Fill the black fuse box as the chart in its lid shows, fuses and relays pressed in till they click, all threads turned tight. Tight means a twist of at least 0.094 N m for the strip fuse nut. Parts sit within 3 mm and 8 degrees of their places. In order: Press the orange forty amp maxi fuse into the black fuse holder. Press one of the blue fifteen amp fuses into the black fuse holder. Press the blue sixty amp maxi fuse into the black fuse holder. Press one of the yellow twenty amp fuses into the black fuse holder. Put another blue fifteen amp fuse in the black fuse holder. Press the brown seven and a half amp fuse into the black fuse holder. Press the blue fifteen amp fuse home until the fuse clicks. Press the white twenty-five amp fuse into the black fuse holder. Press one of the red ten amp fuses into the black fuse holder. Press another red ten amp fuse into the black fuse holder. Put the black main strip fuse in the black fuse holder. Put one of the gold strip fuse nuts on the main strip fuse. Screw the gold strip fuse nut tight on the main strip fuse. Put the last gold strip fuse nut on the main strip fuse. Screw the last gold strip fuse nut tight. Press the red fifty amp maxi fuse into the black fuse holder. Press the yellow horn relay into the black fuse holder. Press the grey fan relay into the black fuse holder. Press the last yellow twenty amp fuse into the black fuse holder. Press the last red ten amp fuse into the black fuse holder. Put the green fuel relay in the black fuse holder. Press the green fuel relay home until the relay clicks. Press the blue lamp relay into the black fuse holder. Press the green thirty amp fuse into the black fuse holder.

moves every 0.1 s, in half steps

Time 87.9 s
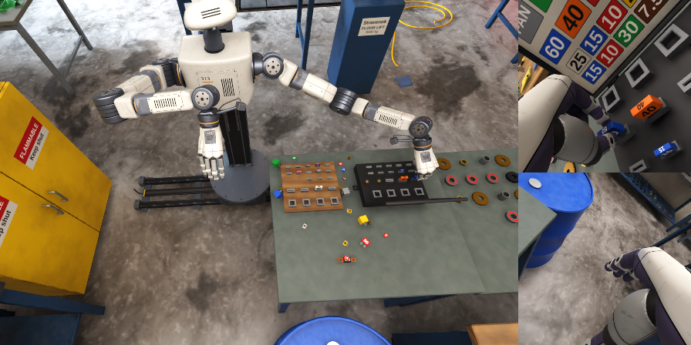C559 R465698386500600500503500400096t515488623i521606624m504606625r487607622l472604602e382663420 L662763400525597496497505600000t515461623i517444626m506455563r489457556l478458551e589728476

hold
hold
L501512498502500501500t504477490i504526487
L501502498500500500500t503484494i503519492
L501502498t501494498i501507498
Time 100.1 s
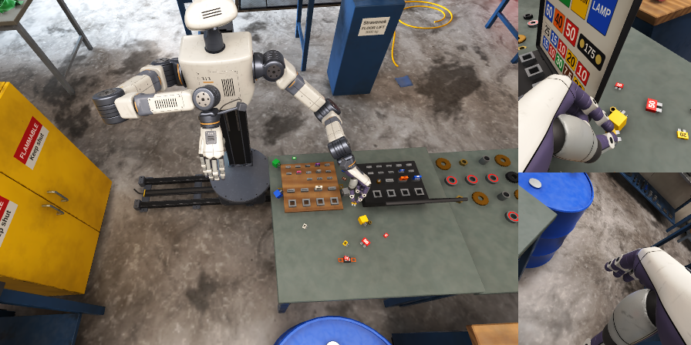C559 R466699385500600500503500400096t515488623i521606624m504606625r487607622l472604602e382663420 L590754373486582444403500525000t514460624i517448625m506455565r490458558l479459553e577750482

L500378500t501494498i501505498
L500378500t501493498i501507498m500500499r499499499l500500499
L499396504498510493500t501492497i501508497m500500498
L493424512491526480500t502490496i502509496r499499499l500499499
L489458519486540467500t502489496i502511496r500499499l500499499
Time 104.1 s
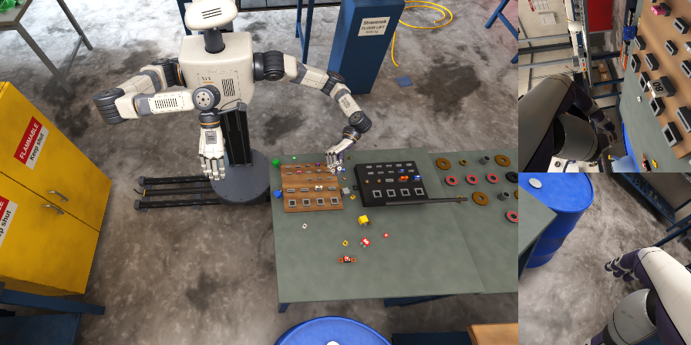C559 R466699385500600500503500400096t515488623i521606624m504606625r487607622l472604602e382663420 L574753401503558418599507509000t515459624i517447626m507457568r490459560l478459554e583741518

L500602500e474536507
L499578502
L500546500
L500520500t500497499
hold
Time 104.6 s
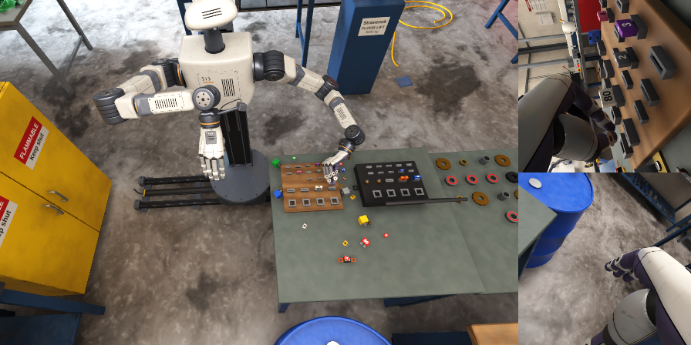C559 R466699385500600500503500400096t515488623i521606624m504606625r487607622l472604602e382663420 L574771401504558418599507509000t515459624i517448626m507457568r490459560l478459554e579748518

hold
hold
L500480500t501499499i500501499m500500501r500500501l500500501
L500464500t500505499i499495500m500500503r500500502l501501502
L500472500t500512500i498488500m500500505r500501505l501502503
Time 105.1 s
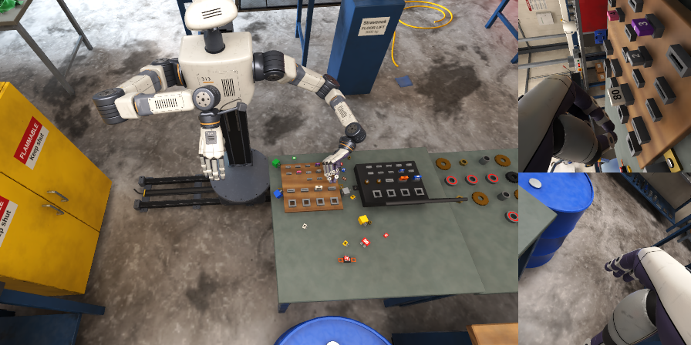C559 R466699385500600500503500400096t515488623i521606624m504606625r487607622l472604602e382663420 L574767401504558419599507510000t515461623i517445625m507457570r490459562l479460556e580746519

Lt500513501i498487501m500500505r500501505l500501504
L500498500m500500502r500501503l500501502
Lm500500502r500500501l500500502
Lt501497500i500502500
L504500501504494508500t501493499i501506499m499500500l500499500
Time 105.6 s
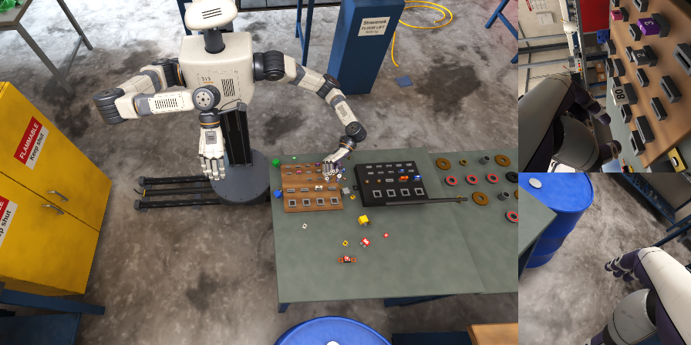C559 R466699385500600500503500400096t515488623i521606624m504606625r487607622l472604602e382663420 L574766401504558419599508510010t515471624i516435626m507457574r490460566l479461560e580746519

L507500504507486519500t500494500i500505500m499500500
L512500505516474531500t500497499i500504499
L513500506519466539500t501493498i501508497m500500498r500499498l500500498e499496517
L515500507521462544500t500499500i500502500m501500500r499500500l500500501
L516500508521458544500t500496499i500505499m500500499r500500499l501500500
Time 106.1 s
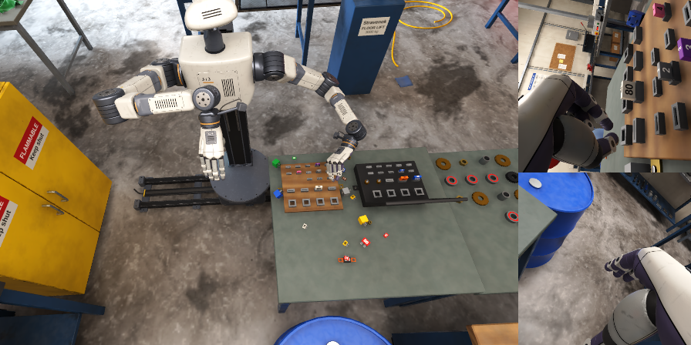C559 R466699385500600500503500400096t515488623i521606624m504606625r487607622l472604602e382663420 L577766403503571430585535540000t516464623i516443625m506457573r490460565l478461559e579746522

L516500508522456542500t500493498i501508498m500500497r500500497l501500498
L516500508524454540500t499502501i499496501m500500501r500500501l500500501
L518500507522454536500e514462527
L515500507522454534500i499492502r500500502l500500502e521452525
L513500506520458529500t500502501r500500501e523448519
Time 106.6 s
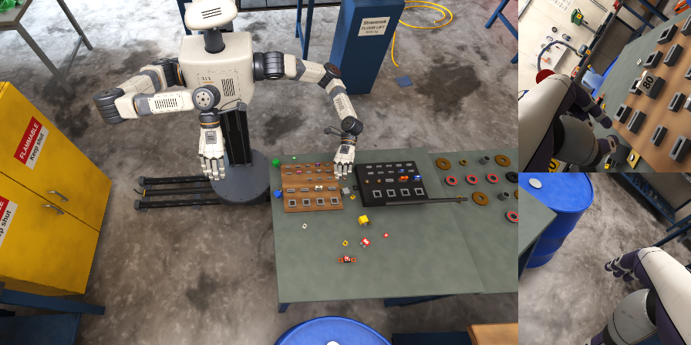C559 R466699385500600500503500400096t515488623i521606624m504606625r487607622l472604602e382663420 L581767406502585447545547576002t515465624i516440626m506457574r490460566l479461560e581738529

L512500505518462523500e524450512
L512500505516464518500e519458508
L509502505513466519500e511476506
L509500505513466519500e499500502
L509500505516464518500e488524498
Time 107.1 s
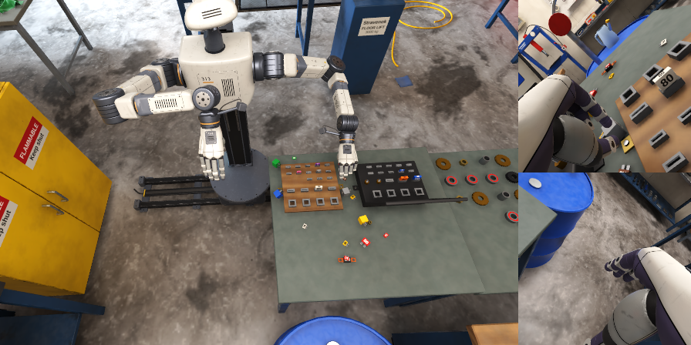C559 R466699385500600500503500400096t515488623i521606624m504606625r487607622l472604602e382663420 L584767408502591459510540591002t515466625i516439626m506457574r490460566l479461560e585730531

L512500505519456518500e481544492
L516502506522448518500
L519502505524442518500
L519502505524440518500
L518500507523440514500
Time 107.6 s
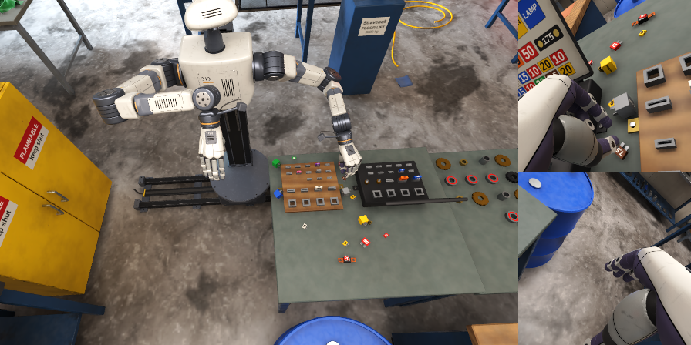C559 R466699385500600500503500400096t515488623i521606624m504606625r487607622l472604602e382663420 L588768410501598479459519589002t515466625i516439626m506457574r490460566l479461560e581741525

L518500507524440509500
L516502506525440508500
L516504506523444506500
L512514505517458504500
L507520504512472502500e510490469
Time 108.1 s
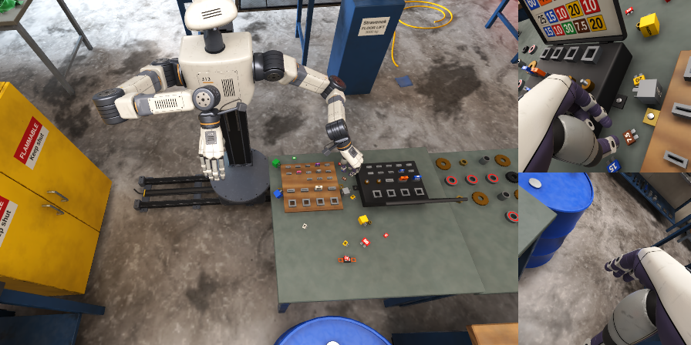C559 R466699385500600500503500400096t515488623i521606624m504606625r487607622l472604602e382663420 L592770412500600498422502563002t515466625i516439626m506457574r490460566l479461560e585741511

L503516503507486501500e506492484
hold
hold
hold
L495518493500502500500
L492534491500504500500
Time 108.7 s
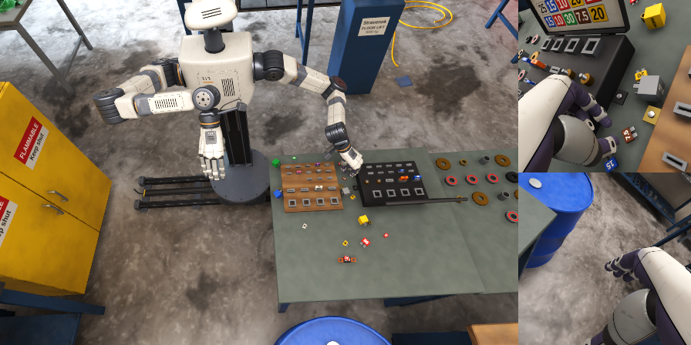C559 R466699385500600500503500400096t515488623i521606624m504606625r487607622l472604602e382663420 L592773412500600500420500560002t515466625i516439626m506457574r490460566l479461560e585741508

L494540492
L495534496
L498518499
hold
hold
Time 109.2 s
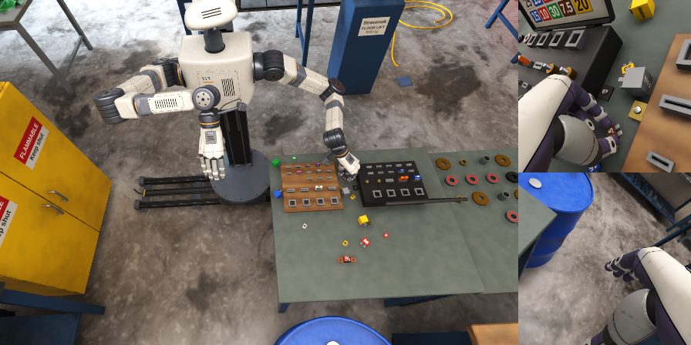C559 R465699385500600500503500400096t515488623i521606624m504606625r487607622l472604602e382663420 L591779411500600500421500561002t515466625i516439626m506457574r490460566l479461560e584743508

Lt500494500
Lt501494498i501505498r500500499
Lt501492497i501508497m500500497r500500498l500500498
L500494500t501493497i501510497r500500497
L500482500t500494498m500500497r500500497l500500497
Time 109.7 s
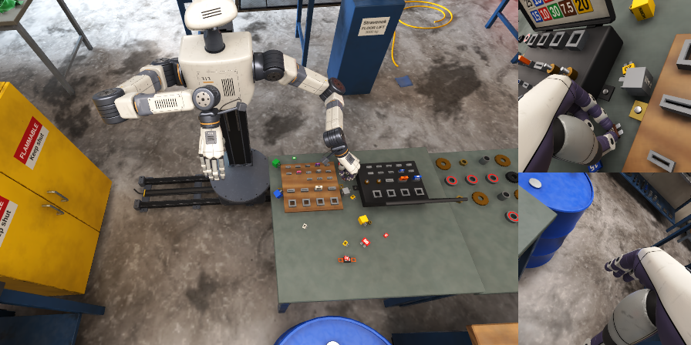C559 R466699385500600500503500400096t515488623i521606624m504606625r487607622l472604602e382663420 L591779411500600500421500561000t515461623i516443624m506457572r490460564l478460558e584743508

L501468498t500493498i501509498m500500497r500500497
L500464500t501491497i502509497m500500497r500500497l501499498
L500474500t502490497i502510497m500500497r500500497l501499498
Lt502489496i502511496m500500497r500500497l501499498
Lt502488496i502512496m500500497l500500498
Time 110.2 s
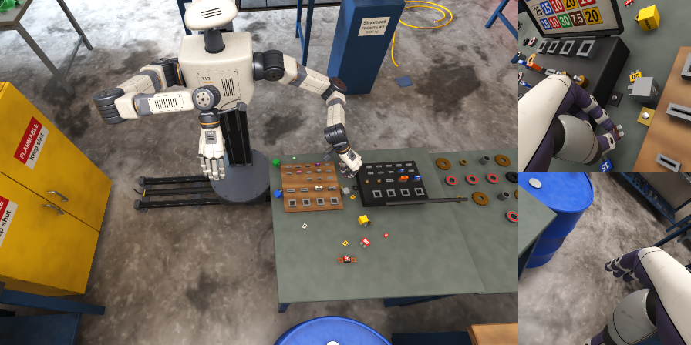C559 R466699385500600500503500400096t515488623i521606624m504606625r487607622l472604602e382663420 L591773411500600500421500561000t515461624i517444625m507456567r490460559l479459554e585741507

Lm500500497r500499498l500500498
L498496499501502498500
L495478493501510498500i501512495m500499498r500499498l500499498
L488462483500518500500
L467468449499528502500
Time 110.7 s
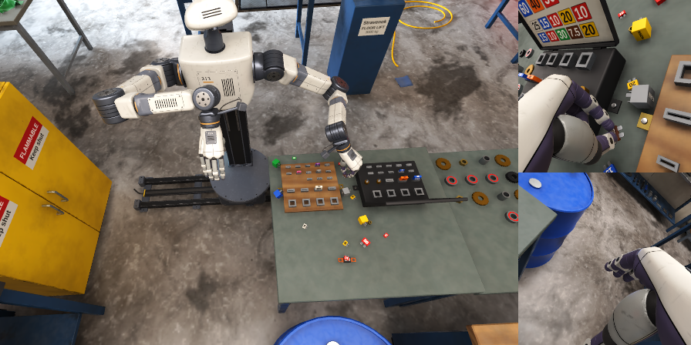C559 R466699385500600500503500400096t515488623i521606624m504606625r487607622l472604602e382663420 L589767408500600500427500568000t514461624i517445625m507455564r490459557l478459552e587739506

L445484416500536500500m500499499r499499499
L436494395500540500500
L433500392500540500500
L429502391499542502500i501511495r500498499
L429500391499542502500
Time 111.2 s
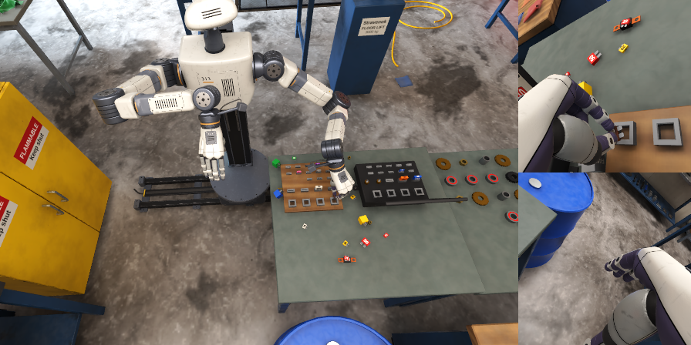C559 R466699385500600500503500400096t515488623i521606624m504606625r487607622l472604602e382663420 L573766381500600501456500590000t514461624i517445625m507455563r490457556l478458551e585740483

L429500391499540502500
L432506394497540500500
L449534421497540500500
L469562456499534502500
L487562484499522502500
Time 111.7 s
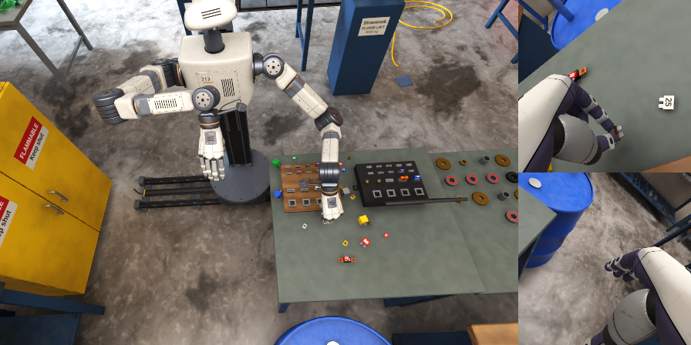C559 R465699385500600500503500400096t515488623i521606624m504606625r487607622l472604602e382663420 L560775360500600501489499599000t514461624i517445625m507455563r490457556l478458551e574744464

L498544496
L500522500
L497510500
hold
hold
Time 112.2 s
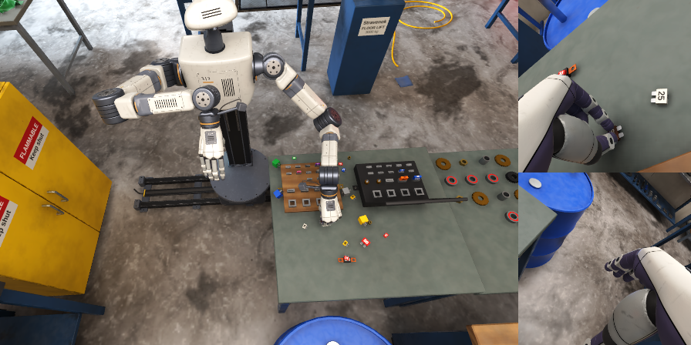C559 R466699385500600500503500400096t515488623i521606624m504606625r487607622l472604602e382663420 L560779360500600500490500600000t514461624i517445625m507455563r490457556l478458551e573746464

hold
L501500498
Lt502492497i501507497m500500502r500501502l500500501
Lt501500499i499500499m500501504r500503506l501502503
Lt501505501i499495501m500501506r500502509l501502507
Lt501506501i499494501m500501508r500501507
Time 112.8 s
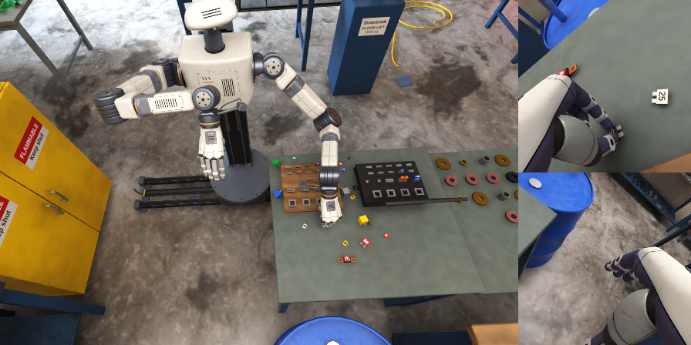C559 R466699385500600500503500400096t515488623i521606624m504606625r487607622l472604602e382663420 L560779360500600500490500600000t515464624i516442625m507456568r490459563l479461556e573746464

Lr500500504
L500498500i500498500m500501504r500500502l500500502
L502484501m500500502
L504468501499502504500
L513470500499502523500
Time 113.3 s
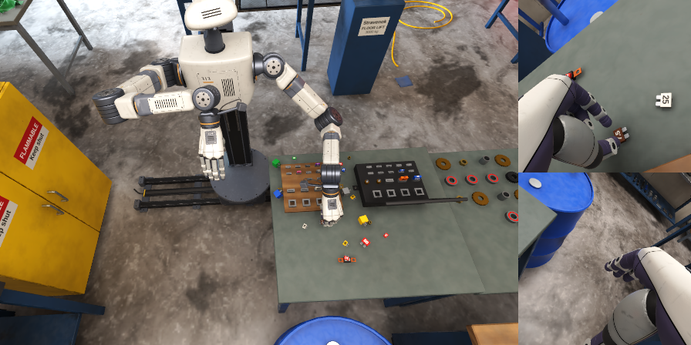C559 R466699385500600500503500400096t515488623i521606624m504606625r487607622l472604602e382663420 L560775360498600499491500600005t515467625i516439625m507456574r490459566l479461559e574745464

L526480500501504543500t500499500
L536486501499506554500t500494499i500504499
L536490501497504557500t500498500i500502500
L533492501497504557500t500495499i500504499
L528494500496504554500t500501500i500498500
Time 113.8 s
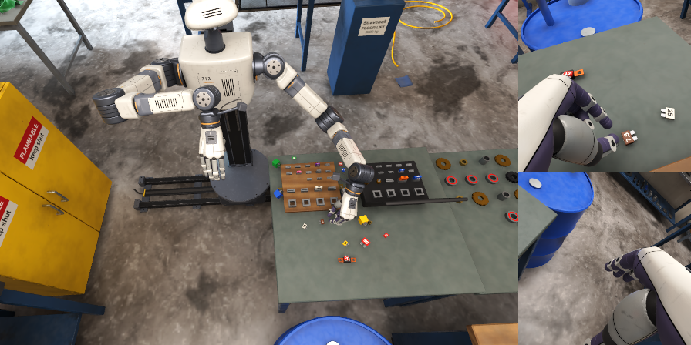C559 R466699385500600500503500400096t515488623i521606624m504606625r487607622l472604602e382663420 L567771361450586498496499600000t515463624i516442625m507456574r490459566l479461559e575744465

L521502499497504541500t500502500i500499500
L513512500498502527500i500499501
hold
hold
hold
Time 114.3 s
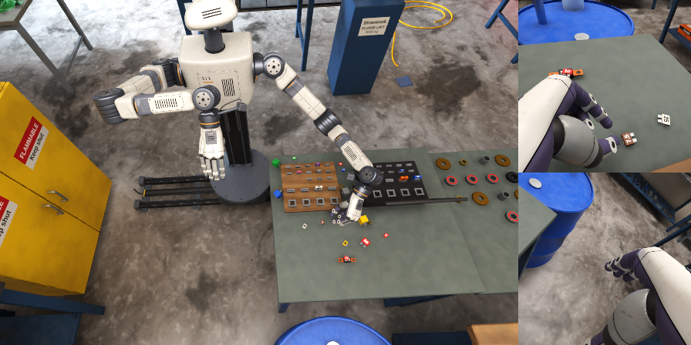C559 R466699385500600500503500400096t515488623i521606624m504606625r487607622l472604602e382663420 L569772361436576498497500600002t515466624i516441625m507456574r490459566l479461559e573744462

L500502500500500500500
L500502500
L497502500
L487508500500498500500
L477516499
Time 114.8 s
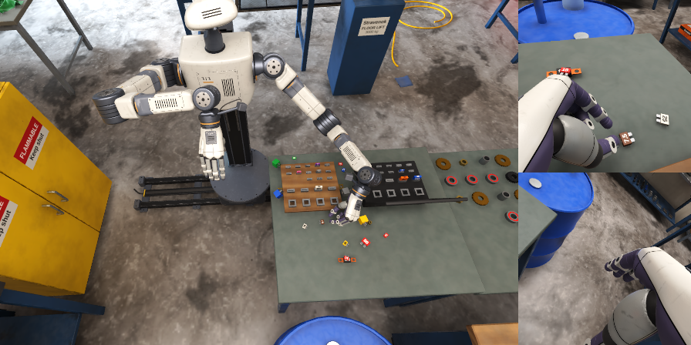C559 R466699385500600500503500400096t515488623i521606624m504606625r487607622l472604602e382663420 L567773360436576497496500600002t515466624i516441625m507456574r490459566l479461559e573745463

L467524499500496500500
L466530500
L479530501500496500500
L492526501
L498514499
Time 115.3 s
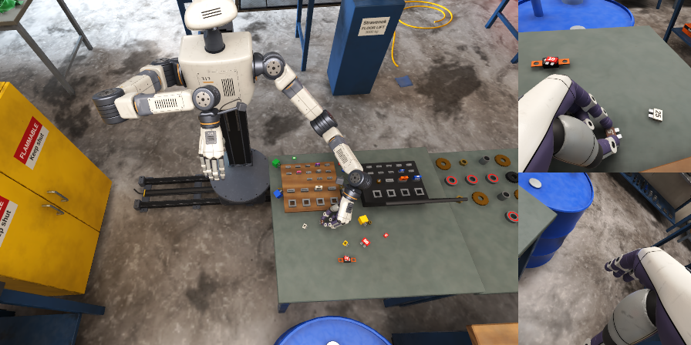C559 R466699385500600500503500400096t515488623i521606624m504606625r487607622l472604602e382663420 L562780360436576496493500600002t516466624i516441625m507456574r490459566l479461559e570750465

hold
L500502500t499500500
Lt499495500
hold
hold
Lt499495500
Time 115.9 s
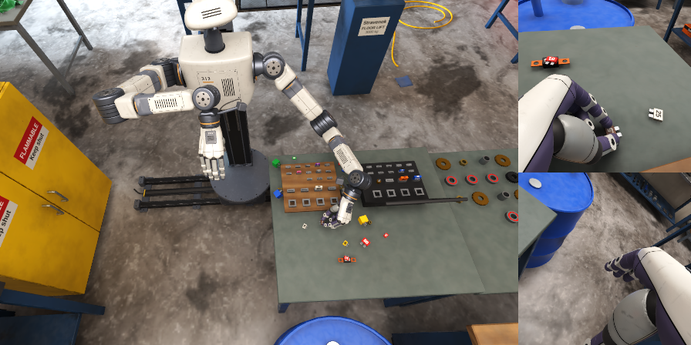C559 R466699385500600500503500400096t515488623i521606624m504606625r487607622l472604602e382663420 L562780360436576495493500600000t516463625i516440626m507456574r490459566l479461559e570750465

Lt499495500
Lt499494500
Lt500495498i501506499
Lt500490496i501511497m500500497r500500497l500500498
L500502500t500486494i502516495
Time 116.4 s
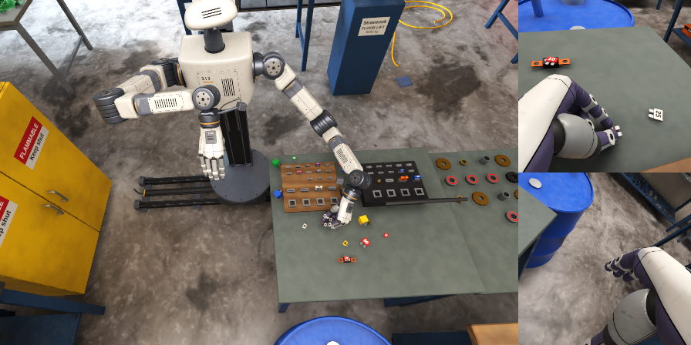C559 R465699385500600500503500400096t515488623i521606624m504606625r487607622l472604602e382663420 L562780360436576495493500600000t516458624i516442626m507456573r490459565l479461559e570750465

L500494500m500500497r500500497l501500497
L502484501t501487495m500500497r500500497
L501470498t501489496i502512496m500500497l501499498
L500462500t501494497i501507497m500500497r500500497l501499498
L500474500t501495498i501506498m500500497l500500498
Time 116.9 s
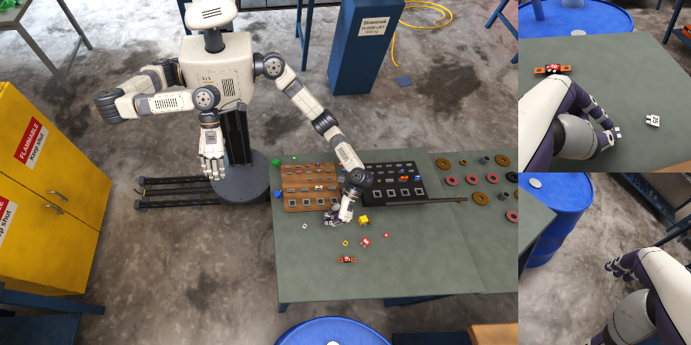C559 R466699385500600500503500400096t515488623i521606624m504606625r487607622l472604602e382663420 L562774360436576496493500600000t515459624i516443626m507456568r490459561l479460555e571748465

L500490500m500500497r500499497l500500498
Lm500500497
Ll500499499
L500498500500502500500
L500490500491506495500
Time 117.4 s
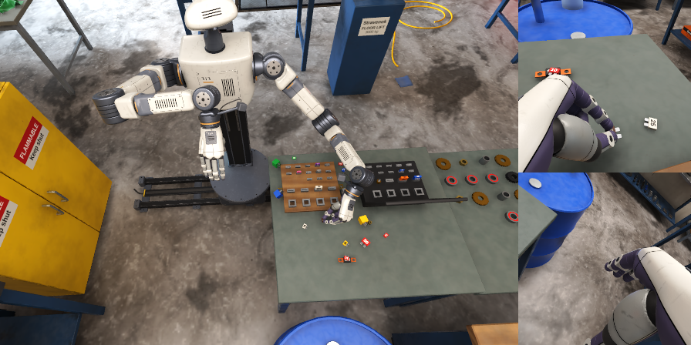C559 R466699385500600500503500400096t515488623i521606624m504606625r487607622l472604602e382663420 L562773360436576496494500600000t515459624i516443625m507456565r490458558l479459553e572748465

L499482502481510492500
L501474508469516484500
L502470517458522478500
L505476525455526476500
L507486532458526475500i501506498
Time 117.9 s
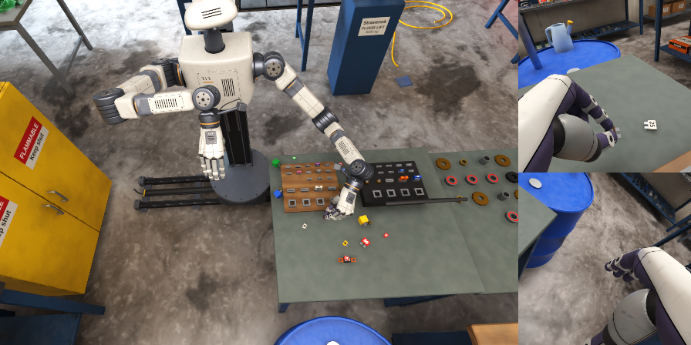C559 R466699385500600500503500400096t515488623i521606624m504606625r487607622l472604602e382663420 L562767363447583482512529595000t515459624i516443625m507456565r490458558l479459553e573751471

L511492537462526474500
L511498540463524472500
L511502543463524472500
L510504545465526471500
L510502545466526469500
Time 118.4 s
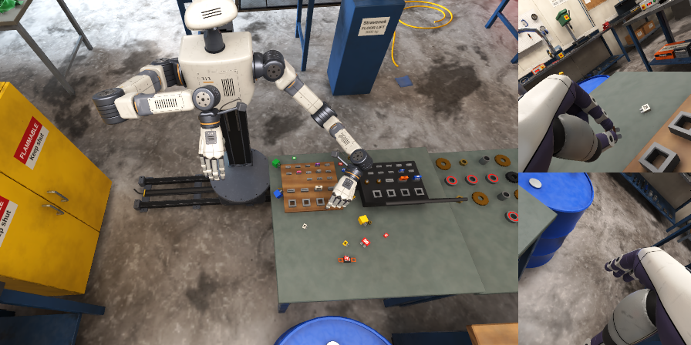C559 R466699385500600500503500400096t515488623i521606624m504606625r487607622l472604602e382663420 L566766373463585463543551574000t515460624i516443625m507456565r490458558l479459553e573755483

L511502546467526467500
L511504546467528465500
L513506547467528462500
L513506550466528459500
L513504553468528458500
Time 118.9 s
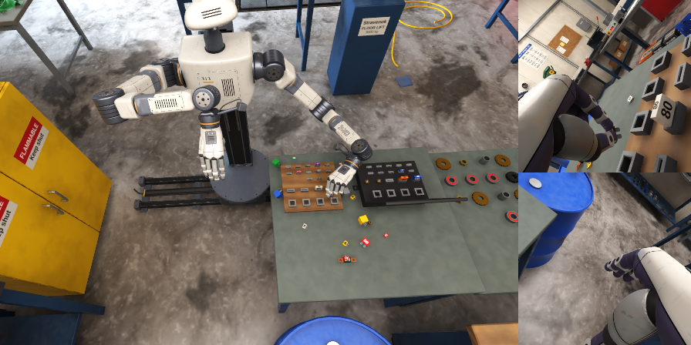C559 R466699385500600500503500400096t515488623i521606624m504606625r487607622l472604602e382663420 L569767385481581444576548544000t515460624i516443625m507456565r490458558l479459553e573757494

L512504551469526453500
L513506550470526452500
L512506549474524453500
L513508547476522454500
L510516535483516465500
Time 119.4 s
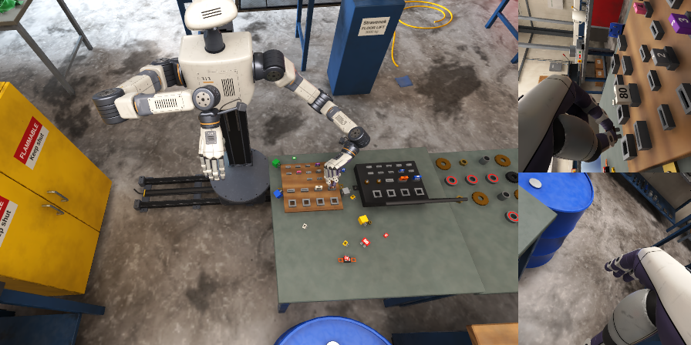C559 R466699385500600500503500400096t515488623i521606624m504606625r487607622l472604602e382663420 L573768398500568427597517515000t515460624i516443625m507456565r490458558l479459553e572757507

L506520521489510478500
L502514510496504489500
L500508503
hold
hold
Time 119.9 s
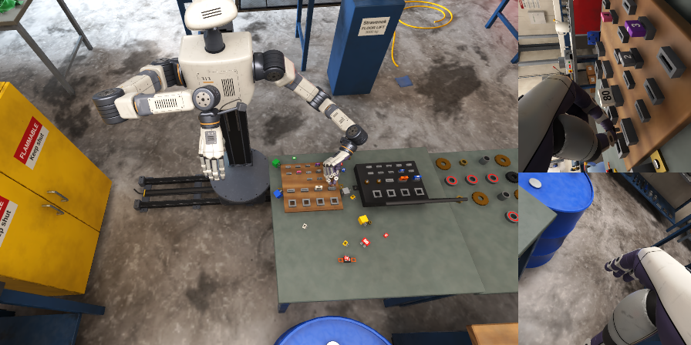C559 R466699385500600500503500400096t515488623i521606624m504606625r487607622l472604602e382663420 L574771401503564424599506510000t515460624i516443625m507456565r490458558l479459553e571758511

L501508498
L500516497
hold
hold
L500500500
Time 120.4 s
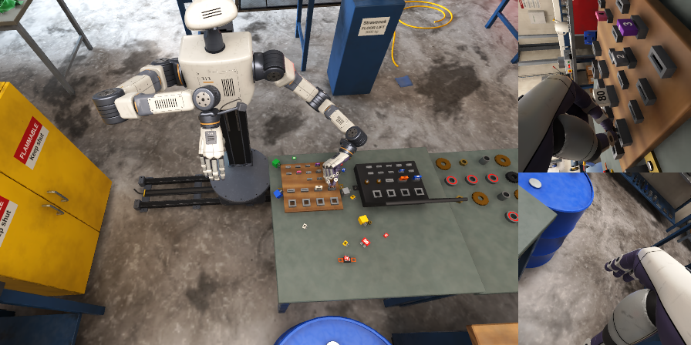C559 R466699385500600500503500400096t515488623i521606624m504606625r487607622l472604602e382663420 L574773401503565424599507510000t515460624i516443625m507456565r490458558l479459553e570758511

hold
hold
L500504500
L500508500i501505498m500500501
Lt501497499i501503499m500500502r500500502l500500502
Lt501503500i500499500r500502503l500500503
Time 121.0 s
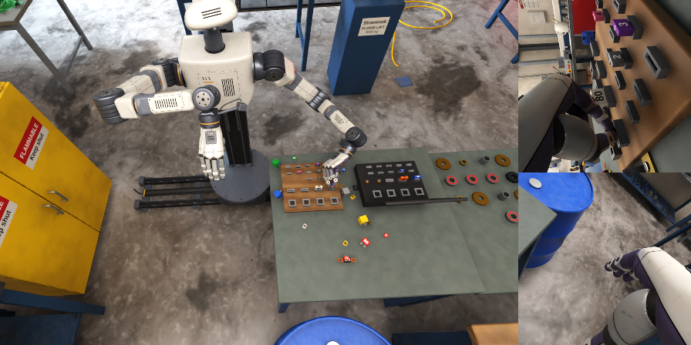C559 R466699385500600500503500400096t515488623i521606624m504606625r487607622l472604602e382663420 L574774401503565424599507510000t515460624i517443625m507456566r490458559l478459554e570759511

Lt500507500i499496500m499501507r500501506l500501503
Lt500508500m499500505
Lm500499504r500500504l500500502
L500498500m500500502l500500502
L500482500502500501500m500500502r500500502
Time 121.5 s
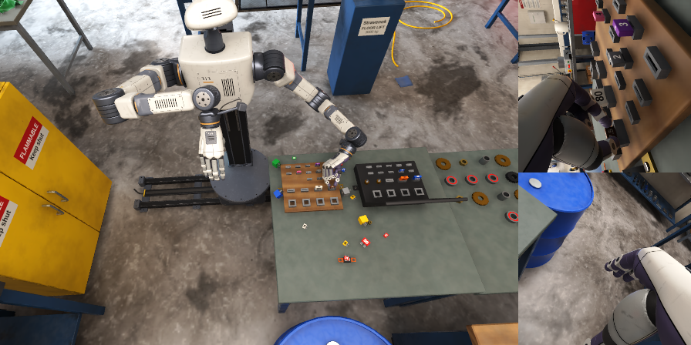C559 R466699385500600500503500400096t515488623i521606624m504606625r487607622l472604602e382663420 L574774401503565424599507510005t515468624i516439625m506456572r490460565l478460558e570759511

L501466498503496505500l500500501
L503468497512484517500m500500502l500500501
L502480494521470531500t500501500i500498500
L502488494526462537500l501501501
L504490493529458537500l501501501
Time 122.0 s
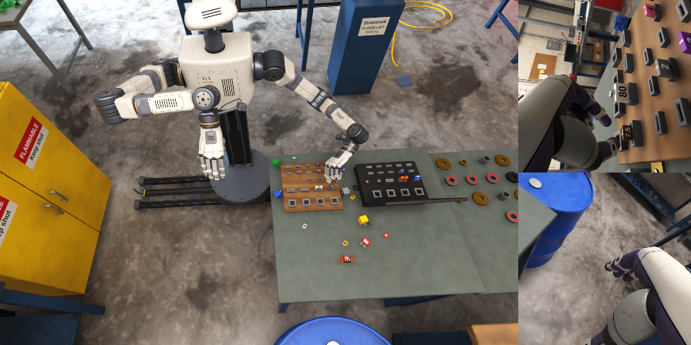C559 R466699385500600500503500400096t515488623i521606624m504606625r487607622l472604602e382663420 L575768400503577436590525535006t515469624i516438625m506456575r490460566l479460559e572757510

L502490491529456534500
L501490493529454534500
L501492493528452531500
L504490493529450527500
L504490493529450524500
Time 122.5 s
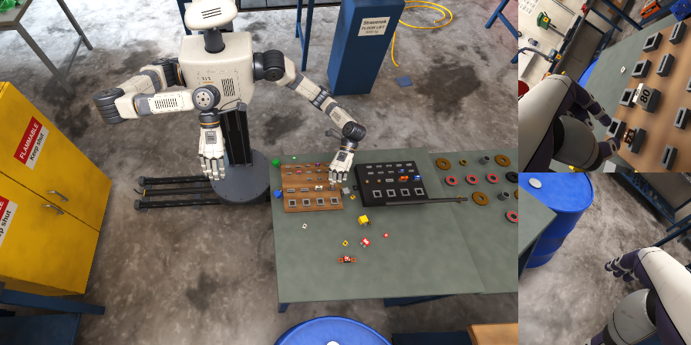C559 R466699385500600500503500400096t515488623i521606624m504606625r487607622l472604602e382663420 L576766399502592460557532576007t515469624i516437625m506456575r490460566l479461559e574755510

L501492493529448521500
L502492491529446519500
L502490491528446516500
L502490491528444513500
L501494493526448509500
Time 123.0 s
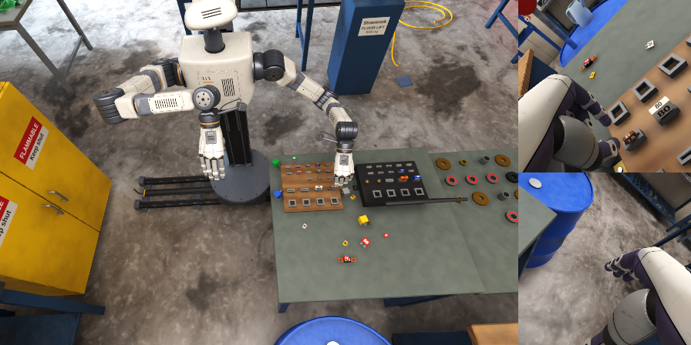C559 R466699385500600500503500400096t515488623i521606624m504606625r487607622l472604602e382663420 L576764398501599485509515599007t515469624i516437625m506456575r490460566l479461559e577752504

L501502493522460505500
L501510496515474504500
L501508498506486502500
hold
hold
hold
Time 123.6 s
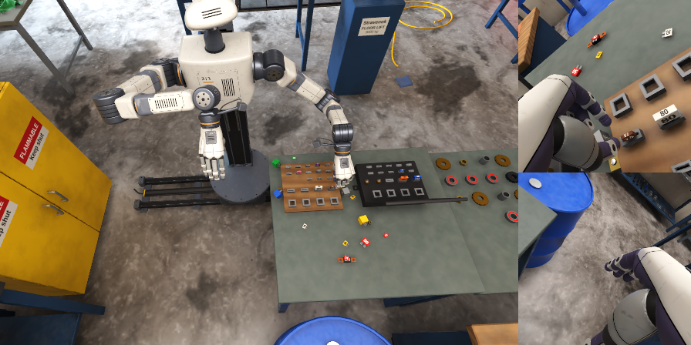C559 R466699385500600500503500400096t515488623i521606624m504606625r487607622l472604602e382663420 L576765397500600494491506599007t515469624i516437625m506456575r490460566l479461559e578751499

L493520499503504500500
L486538498506506499500
L487542500
L494532501
L499518502
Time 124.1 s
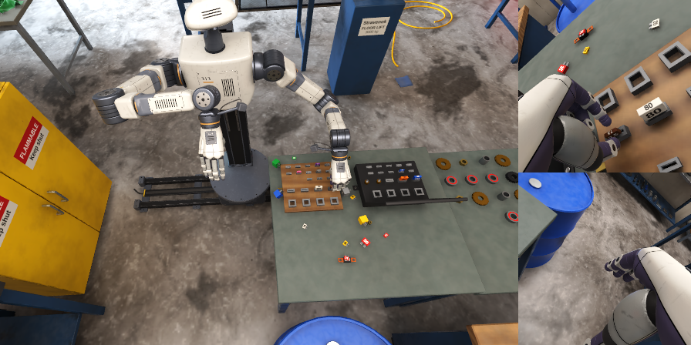C559 R466699385500600500503500400096t515488623i521606624m504606625r487607622l472604602e382663420 L574773397500600497494503600007t515469624i516437625m506456575r490460566l479461559e577753500

L500506500
hold
Lt500496500i500504500
hold
Lt500496500i500505500
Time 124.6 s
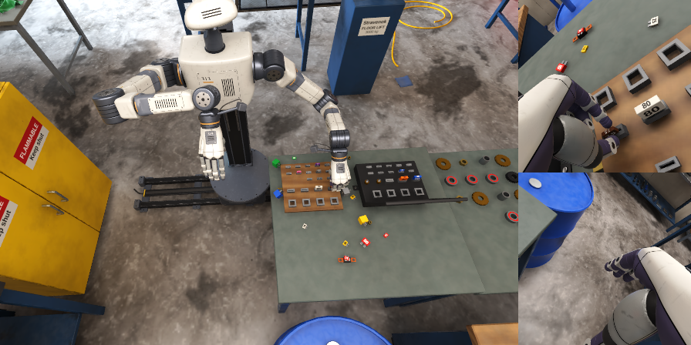C559 R466699385500600500503500400096t515488623i521606624m504606625r487607622l472604602e382663420 L574773397500600496494504600002t515465624i516441625m506456575r490460566l479461559e577753501

Lt500497500i500505500
Lt500497500i501505500
Lt500497500i501505500
Lt500496500i501505500
Lt500498499i500504498m500500499
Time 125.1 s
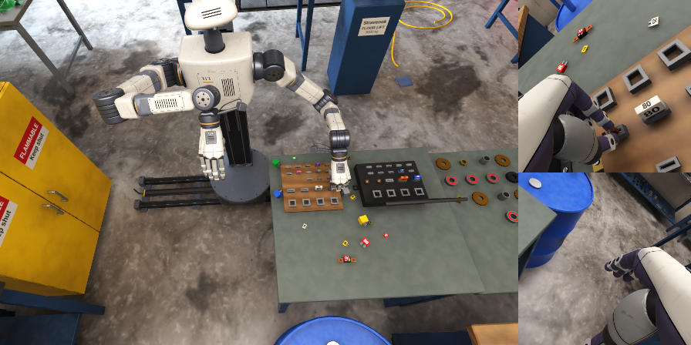C559 R466699385500600500503500400096t515488623i521606624m504606625r487607622l472604602e382663420 L574773397500600496494504600000t515462625i516445626m506456575r490460566l479461559e577753501

Lt500494497i501508496m500500497r500500498l500500498
Lt501489496i502512495r500500497
L500500500t501488496m500500497l501500497
L500492500i502511496m500500497r500500497
L500484500i502512495m500500497r500500497l501499498
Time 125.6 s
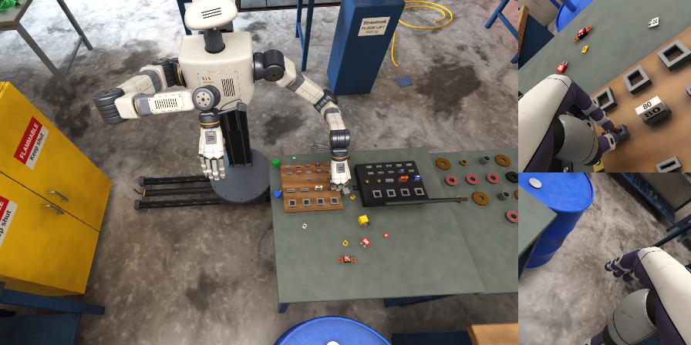C559 R466699385500600500503500400096t515488623i521606624m504606625r487607622l472604602e382663420 L574772397500600496494504600000t515462624i516446625m506456570r490460563l479461556e577753500

L500474500m500500497l500500498
L500472500m500500497r500500497l500500498
L500480500
Lm500500497r500500497l500499498
hold
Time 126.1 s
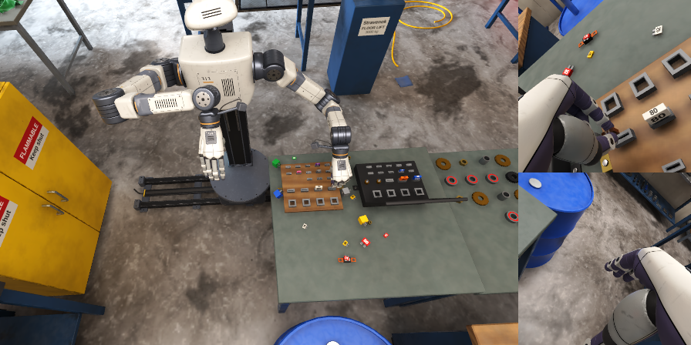C559 R466699385500600500503500400096t515488623i521606624m504606625r487607622l472604602e382663420 L574768397500600496494504600000t515462624i516447625m506456566r491460559l479460553e578751499

Lt502489496m500500497r499499498l500499498
L504500501
L522494508
L547486518i502511496m500499499r500499499l500499499
L578478531
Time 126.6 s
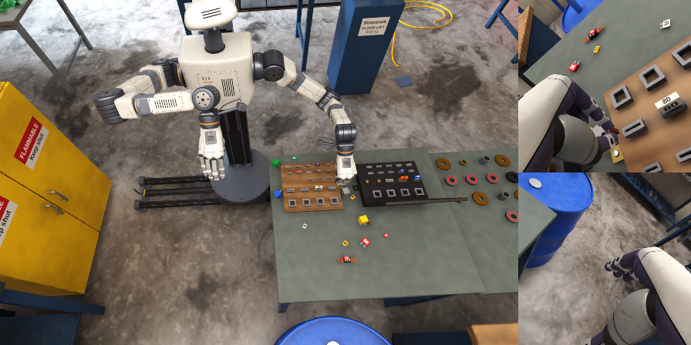C559 R465699385500600500503500400096t515488623i521606624m504606625r487607622l472604602e382663420 L581766400500600496494504600000t515462624i516446625m506455563r490459557l478459551e579750501

L603472539
L616468545r500499499
L616468545
L619466544498500499500
L616470545
